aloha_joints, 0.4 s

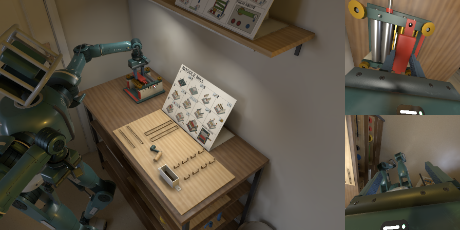R joints 130 70 -91 129 -55 109 -100, 281 -266 1114, -1 0 -100, -26 -97 0, 110. L joints 90 103 -89 80 -90 91 -68, 268 672 932, 0 0 -100, -71 -71 0, 37. Torso joints 359. Base. Camera 684 -722 1854, -11 75 -65, 99 14 0
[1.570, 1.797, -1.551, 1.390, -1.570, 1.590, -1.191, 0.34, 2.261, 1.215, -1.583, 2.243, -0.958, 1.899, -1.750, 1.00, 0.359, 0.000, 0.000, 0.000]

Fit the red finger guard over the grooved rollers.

[1.560, 1.798, -1.568, 1.393, -1.563, 1.563, -1.191, 0.00, 2.261, 1.216, -1.583, 2.243, -0.958, 1.899, -1.750, 1.00, 0.359, 0.000, 0.000, 0.000]
